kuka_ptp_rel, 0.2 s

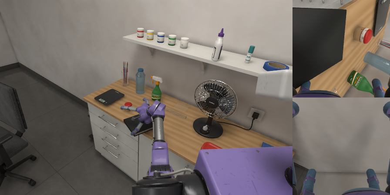R joints 38 112 106 -141 103 -73, 466 -696 708, 60 -62 -50, -71 -70 1, 195, tips 0 -110 179, 109 0 179, 0 109 179, -109 0 179. L joints 36 -10 66 -16 -75 -74, 844 265 84, 63 39 -68, 3 86 52, 195, tips 0 129 166, 132 0 165, -2 -131 165, -129 0 166. Camera -145 312 883, 83 -8 -54, -8 -100 4

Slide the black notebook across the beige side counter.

L: PTP_REL {A1 -0.44, A2 0.02, A3 0.65, A4 -0.27, A5 -0.28, A6 0.53}
L: SET_index({index_x -1.6, index_y 0.0, index_z 0.9})
L: SET_middle({middle_x 1.0, middle_y 1.6, middle_z 0.2})
